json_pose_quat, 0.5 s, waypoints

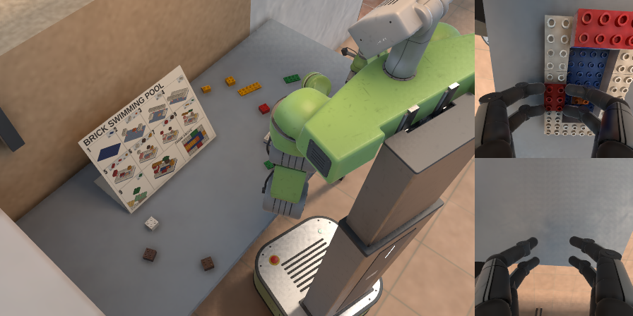R 393 -381 70, 0 0 -100, 38 -92 0, 50, tips 19 -33 147, 18 33 147, -18 33 147, -18 -33 146. L 332 -96 24, 1 -1 -100, 91 41 1, 26, tips 18 23 129, 18 -20 129, -18 -20 129, -18 22 129. Base. Camera -332 627 1249, 48 -31 -82, -54 -84 0
{"right": {"position": [0.393, -0.381, 0.070], "rotation": [0.001, -0.981, -0.196, -0.001], "gripper": 0.050, "thumb": [0.019, -0.033, 0.147], "index": [0.018, 0.033, 0.147], "middle": [-0.018, 0.033, 0.147], "ring": [-0.018, -0.033, 0.146]}, "left": {"position": [0.332, -0.096, 0.024], "rotation": [0.006, 0.545, 0.838, 0.000], "gripper": 0.026, "thumb": [0.018, 0.023, 0.129], "index": [0.018, -0.020, 0.129], "middle": [-0.018, -0.020, 0.129], "ring": [-0.018, 0.022, 0.129]}, "base": [0.000, 0.000, 0.000]}

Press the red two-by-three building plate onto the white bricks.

{"right": {"position": [0.395, -0.382, 0.070], "rotation": [0.001, -0.981, -0.196, 0.000], "index": [0.018, 0.032, 0.146], "middle": [-0.018, 0.032, 0.147], "ring": [-0.018, -0.033, 0.147]}, "left": {"position": [0.331, -0.095, 0.024], "rotation": [-0.001, 0.545, 0.838, 0.001], "gripper": 0.011, "thumb": [0.018, 0.012, 0.124], "index": [0.018, -0.001, 0.119], "middle": [-0.018, -0.001, 0.119], "ring": [-0.018, 0.001, 0.119]}}
